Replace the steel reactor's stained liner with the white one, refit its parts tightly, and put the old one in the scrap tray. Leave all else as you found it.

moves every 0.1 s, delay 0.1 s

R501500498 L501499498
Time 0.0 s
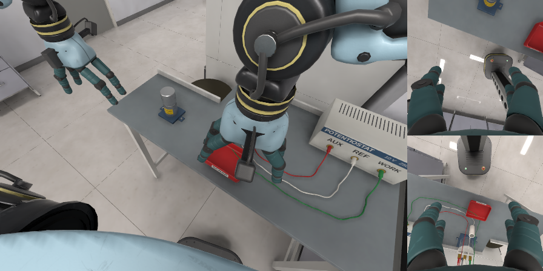C555 R516573287500600500404500530112t519434631i519566631m481566631r481434631e572490242 L431577338500600500596500471112t519566631i519434631m481434631r481566631e388522275

B500502500
B502507500
B504514499
B506521498
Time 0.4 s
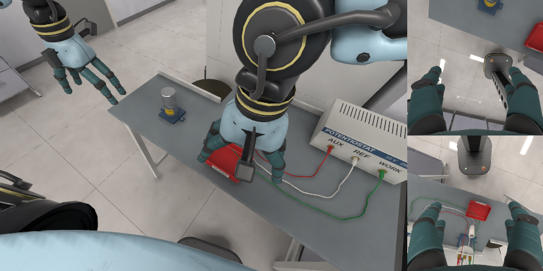C555 R516573287499600500404499530112t519434631i519566631m481566631r481434631e571490243 L431577338500600500596500471112t519566631i519434631m481434631r481566631e386522276

B507528498
B508535497
B510541497
B511547497
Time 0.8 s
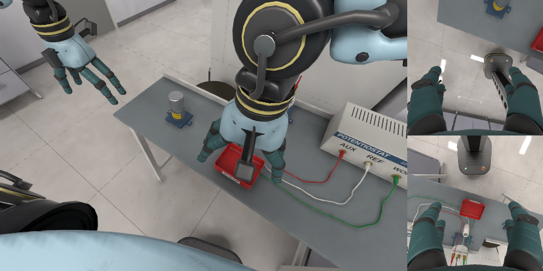C555 R516573287499600500404500530112t519434631i519566631m481566631r481434631e573490242 L431577338500600500596500471112t519566631i519434631m481434631r481566631e389522274

R499499499 L499500499 B513551497
B514555496
B515558495
B515561495
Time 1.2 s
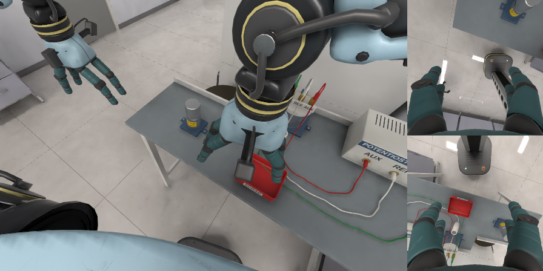C555 R516573287500600500404500530112t519434631i519566631m481566631r481434631e574490241 L431577338500600500596500471112t519566631i519434631m481434631r481566631e390522273

B515563495
B516564496
B516563496
B516562495
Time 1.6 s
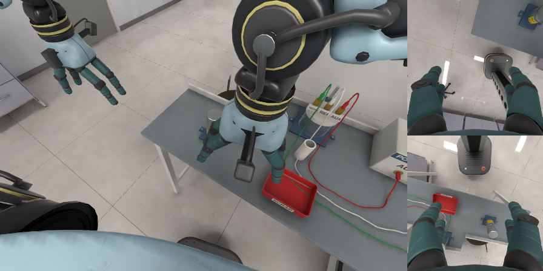C555 R516573287500600500404500530112t519434631i519566631m481566631r481434631e575490241 L431577338500600500596500471112t519566631i519434631m481434631r481566631e390522273

B515560495
B514558496
B513555496
B513551496
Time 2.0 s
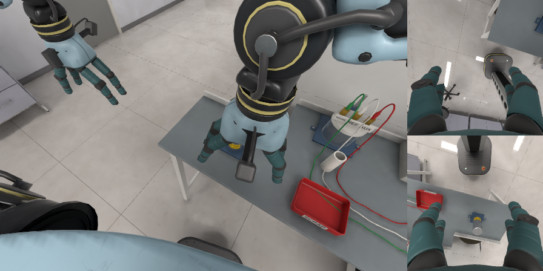C555 R516573287500600500404500530112t519434631i519566631m481566631r481434631e575490240 L431577337500600500596500471112t519566631i519434631m481434631r481566631e390522273

B512546496
B510540497
B508534498
B507528498
